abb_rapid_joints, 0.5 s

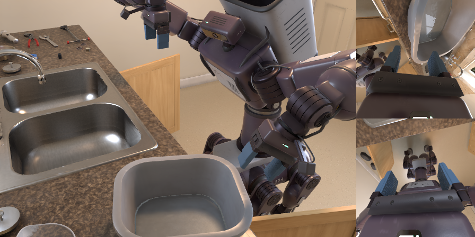R joints 152 57 -71 110 -53 100 -87, 529 -17 283, 0 0 -100, 0 -100 0, 94. L joints 98 142 -69 111 132 -58 57, 539 566 174, 47 -19 -86, 78 -37 51, 64. Torso joints 92. Camera 963 1016 671, -38 -76 -53, -90 44 0
T_ROB_R: MoveAbsJ [152.3,56.6,-71.0,110.4,-53.2,99.9,-87.4], vmax, fine, tool0;
T_ROB_R: g_MoveTo 94.0;
T_ROB_L: MoveAbsJ [98.0,141.9,-69.2,111.2,132.2,-58.2,57.2], vmax, fine, tool0;
T_ROB_L: g_MoveTo 64.2;
Set_torso [91.9];

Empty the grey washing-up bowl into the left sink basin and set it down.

T_ROB_L: MoveAbsJ [96.8,141.7,-71.4,112.8,131.4,-51.7,61.8], vmax, fine, tool0;
